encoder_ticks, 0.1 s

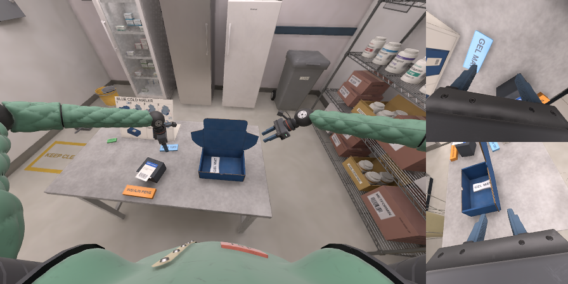R joints 81 68 -104 108 124 -43 -69, 690 -295 222, 5 71 -70, 100 -9 -3, 45. L joints 86 51 -116 104 80 -62 -16, 719 297 117, -1 0 -100, -95 -31 1, 84. Torso joints 855. Base. Head 0 49. Camera 142 -1 810, 65 0 -76, 0 -100 0
2965,2820,863,3276,3464,1560,1267,45,3030,2631,729,3231,2958,1337,1862,84,855,0,0,2048,2047,2601

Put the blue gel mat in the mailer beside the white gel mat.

2964,2820,863,3277,3464,1561,1267,45,3020,2618,732,3143,2989,1354,1647,84,856,0,0,2048,2049,2601
